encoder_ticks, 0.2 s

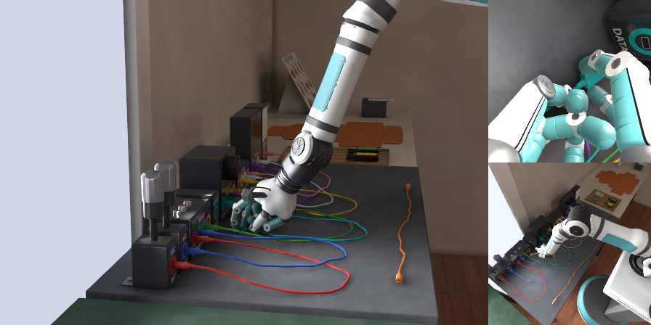R joints -18 70 89 67 -23 38, 704 114 0, 56 -20 -80, -9 -98 19, 23, tips 0 11 127, 29 -9 147, 17 24 147, 14 -9 107, 22 8 83. Torso joints 813. Base. Camera 407 1730 519, 18 -96 -21, -98 -19 0
1843,2841,3063,2813,1781,2483,23,0,11,127,29,-9,147,17,24,147,14,-9,107,22,8,83,813,0,0,2048

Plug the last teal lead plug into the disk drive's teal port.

1843,2841,3062,2813,1781,2483,31,0,28,100,20,-6,146,11,16,146,13,-17,94,20,7,94,812,0,0,2048
